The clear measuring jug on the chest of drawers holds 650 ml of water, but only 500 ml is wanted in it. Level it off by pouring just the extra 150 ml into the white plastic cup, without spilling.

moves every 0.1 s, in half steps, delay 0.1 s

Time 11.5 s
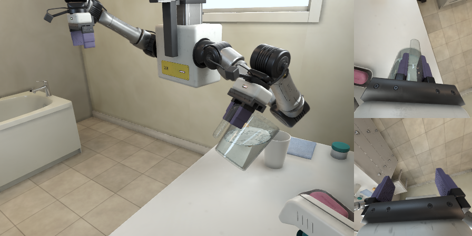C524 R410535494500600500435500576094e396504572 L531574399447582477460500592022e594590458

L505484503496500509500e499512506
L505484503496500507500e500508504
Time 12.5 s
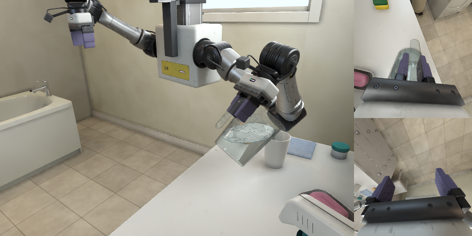C524 R410534494500600500435500576094e396504572 L533570400438574473461500592022e593595460

L500494500
L502492501499500502500
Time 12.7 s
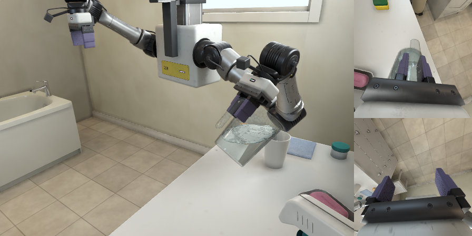C524 R410534494500600500435500576094e396504572 L533570400438573473461500592022e593595460

hold
L503494499499500502500
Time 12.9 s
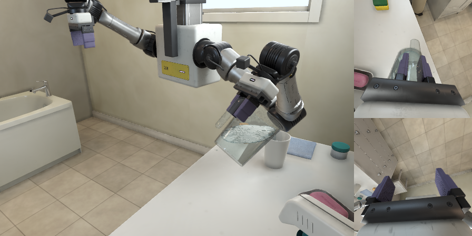C524 R410534494500600500435500576094e396504572 L533570400437573473461500592022e593595460

L503492499499500502500
L504492500499500502500
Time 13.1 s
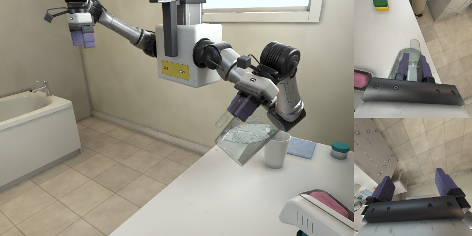C524 R410534494500600500435500576094e396504572 L533570400437572473461500592022e592596460

L504492502499500502500
L502492501499500502500
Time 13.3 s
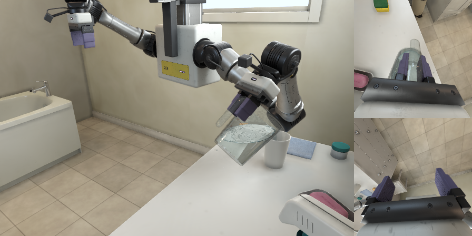C524 R410534494500600500435500576094e396504572 L533569400436572473461500592022e592596460

L503492499499500502500
L503494499499500502500
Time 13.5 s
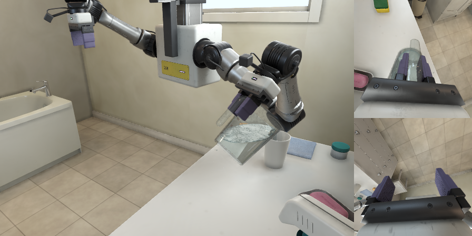C524 R410534494500600500435500576094e396504572 L533569400435571472461500592022e592596460

L502494501499500502500
L502492501499500502500
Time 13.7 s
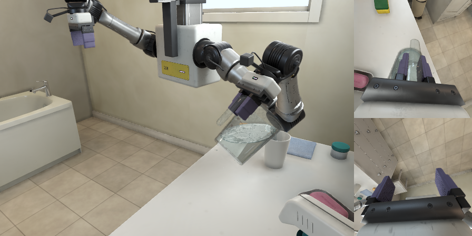C524 R410534494500600500435500576094e396504572 L533568400435570472461500592022e592597460

L504492500499500502500
L504492500499500502500
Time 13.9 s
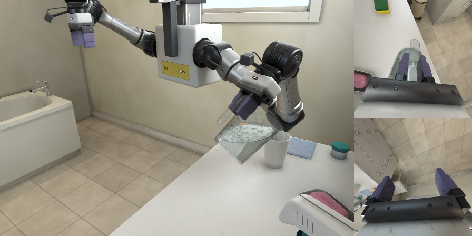C524 R410534494500600500435500576094e396504572 L533568401434570472461500592022e592597460

L502494501499500502500
L502492501498500504500
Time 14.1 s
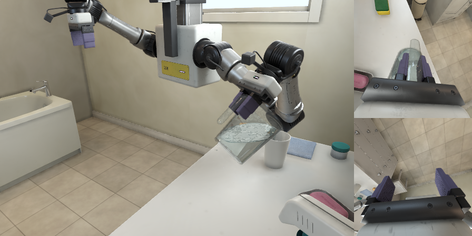C524 R410534494500600500435500576094e396504572 L534568401433569472461500592022e592597460

hold
L504494500499500502500
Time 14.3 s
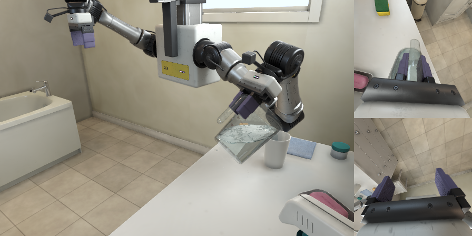C524 R410534494500600500435500576094e396504572 L534567401433568471461500592022e592598460

L503494499499500502500
L502492501499500502500
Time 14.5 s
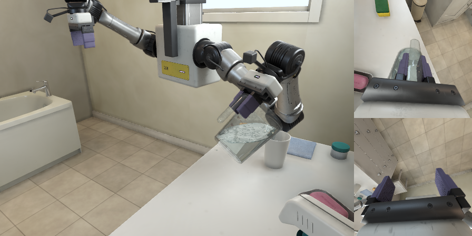C524 R410534494500600500435500576094e396504572 L534567401432567471461500592022e591598461

L502492501499500502500
L504492500499500502500
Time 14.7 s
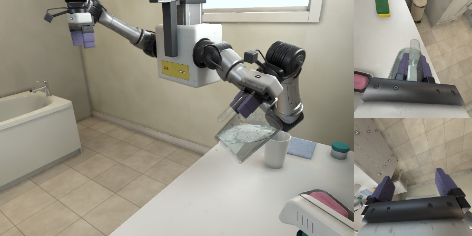C524 R410534494500600500435500576094e396504572 L534567401431567471461500592022e591598461

L504494500499500502500
L502496501499500502500
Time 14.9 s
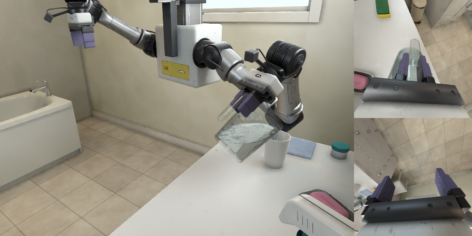C524 R410534494500600500435500576094e396504572 L535566401431566470461500592022e591598461

L493510496504500491500
L484526492510500476500
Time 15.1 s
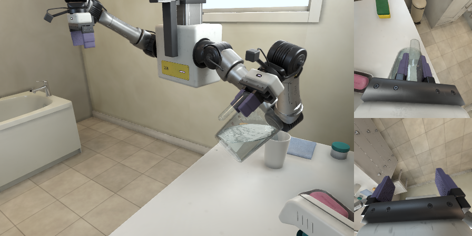C524 R410534493500600500435500576094e396504572 L535566401430565470461500592022e591599461

L480536490514500467500
L482538491515500465500
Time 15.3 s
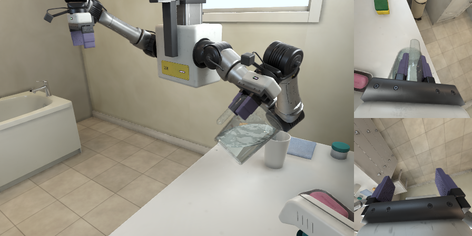C524 R410534494500600500435500576094e396504572 L533569400436572473461500592022e592596460

L486530493511500472500
L489516495508500479500
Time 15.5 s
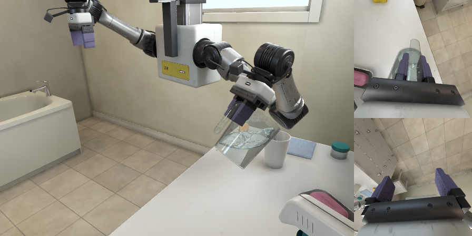C524 R410534494500600500435500576094e396504572 L531574399446581477461500592022e594591458

L495506496505500489500
L501500498503500495500
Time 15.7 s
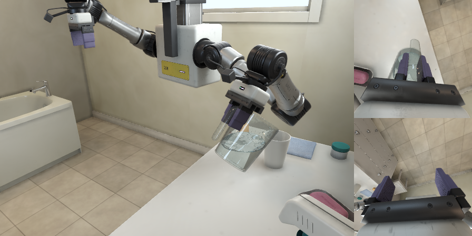C524 R410534494500600500435500576094e396504572 L529576399452585479461500592022e594587456

hold
hold
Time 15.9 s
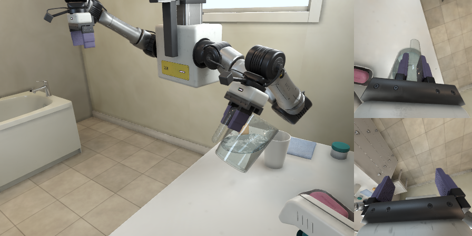C524 R410534493500600500435500576094e396504572 L529577399453586480461500592022e594586456

L499496497501500498500
L495496497503500495500
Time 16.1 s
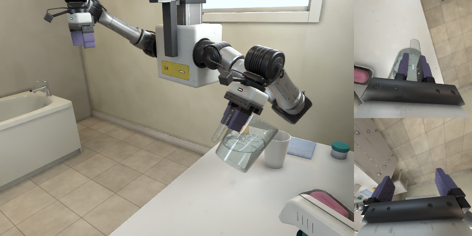C524 R410534494500600500435500576094e396504572 L529577399454586480461500592022e594586456

L484498492505500489500
L475500488506500483500
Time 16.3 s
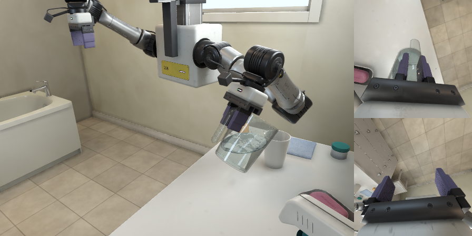C524 R410534494500600500435500576094e396504572 L529577398455587481461500592022e594585455

L471502481508500479500
L468504480510500476500
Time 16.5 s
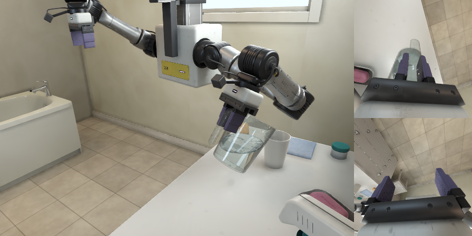C524 R410534494500600500435500576094e396504572 L526578397460590483461500592022e594579453

L472504480510500476500
L481502480509500478500e498300490
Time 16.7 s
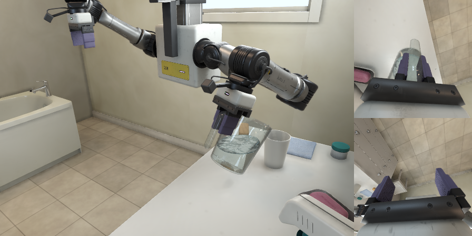C524 R410535494500600500435500576094e396504572 L522579395467593486461499592022e594568450

Re500500500 L490500480507498481500e477308498
L484502479507500481500e450346493
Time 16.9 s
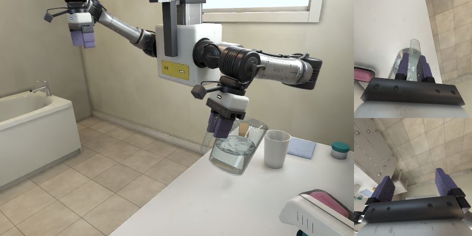C524 R410534494500600500435500576094e396503572 L520579393473596489460499592022e595549449

L483502480507500481500e438396490
L479498479507502481500e426418482
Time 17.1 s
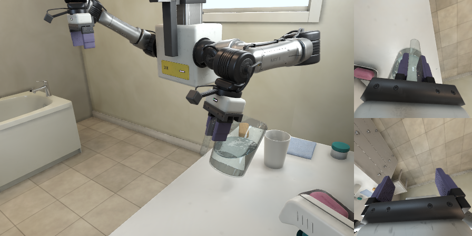C524 R410535493500600500435500576094e396504572 L519581391479597491460500592022e590533448

L474508463510500476500e397426474
L467518448512500470500e366444464
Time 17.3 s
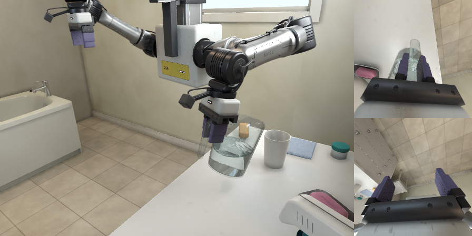C524 R410534493500600500435500576094e396503572 L516581389485599494460500592022e583525446

L465526440512500470500e359478460
L471536441511500474500e371508464
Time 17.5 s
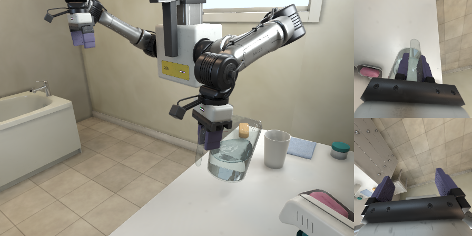C524 R410535493500600500435500576094e396503572 L513583384495600498460500592022e570519443

L481544453508500479500
L489542463505500485500
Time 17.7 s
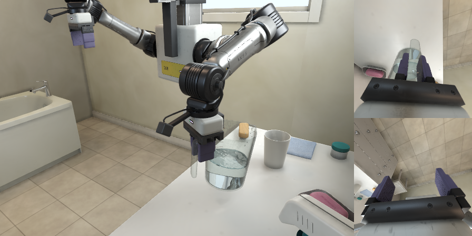C524 R410535494500600500435500576094e396504572 L509587377503600502460499592022e556520439

L497534479
L501524489
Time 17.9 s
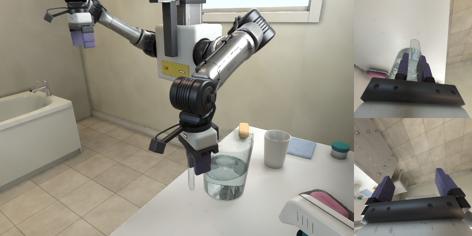C524 R410534494500600500435500576094e396504572 L507592373508600504460499592022e548523436

L504514495500500496500
L504506497
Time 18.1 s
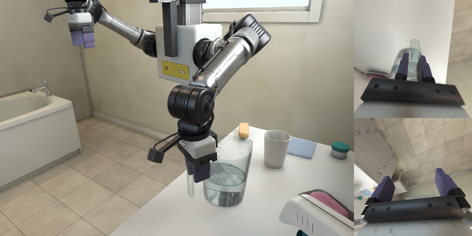C524 R410534494500600500435500576094e396504572 L507596372509600504460500592022e546525436

L503500499
hold
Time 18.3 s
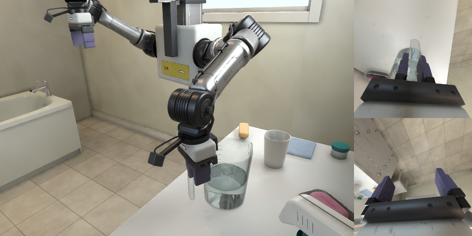C524 R410534494500600500435500576094e396504572 L507597372510599504460500592022e545526435

hold
L502502501500500500540
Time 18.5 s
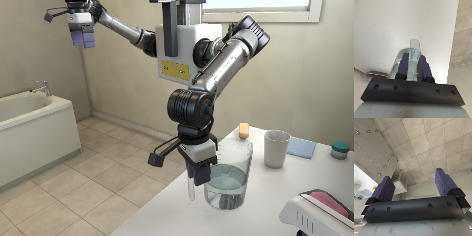C524 R410534493500600500435500576094e396504572 L507597372510599504460500592022e545526435

L500502500500500500540
L500502500500500500540
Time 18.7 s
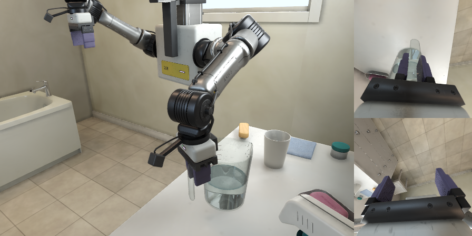C524 R410534493500600500435500576094e396504572 L507597372510599504460500592022e545526435

L502502501500500500540
L502500501500500500540
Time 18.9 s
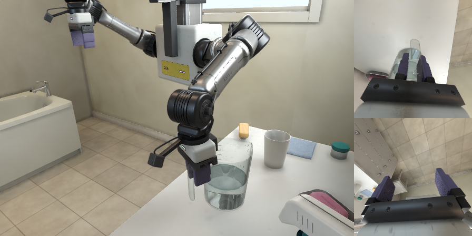C524 R410534493500600500435500576094e396504572 L507597372510599504460500592022e545526435

L500500500500500500540
L500500500500500500536
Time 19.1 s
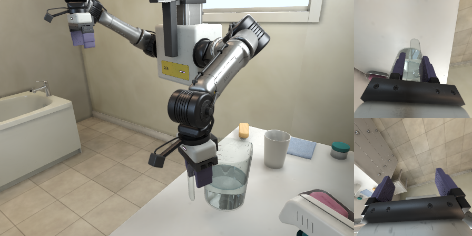C524 R410534493500600500435500576094e396504572 L508597372510599504460500592039e545526435

L500500500
hold
